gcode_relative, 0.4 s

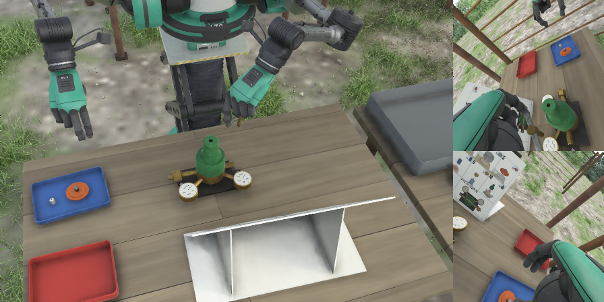R 457 -416 233, 0 0 -100, 100 0 0, 48, tips 15 15 124, 24 79 125, 6 79 125, -10 40 66, -21 39 60. L 529 -52 244, 0 0 -100, -42 91 0, 42, tips 16 -8 125, 14 -86 125, 6 -45 63, -10 -43 56, -22 -42 51. Base. Camera 1217 -322 982, -61 21 -76, 29 96 4

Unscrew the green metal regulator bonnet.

T1 G91 G1 X0.0 Y0.0 Z0.0 A0.0 B0.0 C0.0 S48.3
T2 G91 G1 X-0.7 Y17.2 Z1.4 A-0.1 B0.0 C-2.2 S27.5
